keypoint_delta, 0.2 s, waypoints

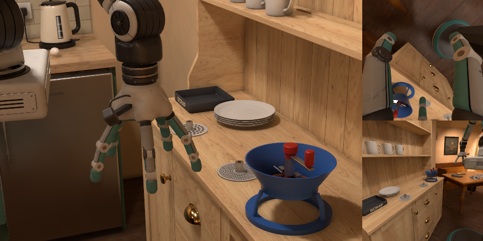R -74 417 936, 0 100 0, -18 0 98, 158, tips 0 -90 147, 85 -28 147, 53 73 147, -53 73 147, -85 -28 147. Base. Camera 666, -1 34 94, 100 3 0

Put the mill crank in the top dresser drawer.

R501501500 B519552501
